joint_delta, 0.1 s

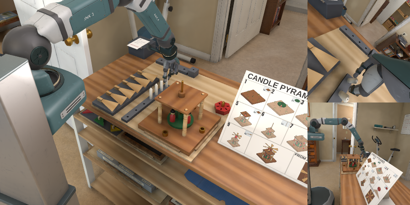R joints 17 73 70 17 0, 666 -170 64, -27 8 -96, 92 -28 -29, 17, tips 13 15 124, 21 50 123, 6 44 74. Torso joints 810. Base. Camera -418 -545 843, 72 30 -63, 38 -92 -1

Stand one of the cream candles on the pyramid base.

R500500500500500493t500506501i500497498m500500499 B500500500
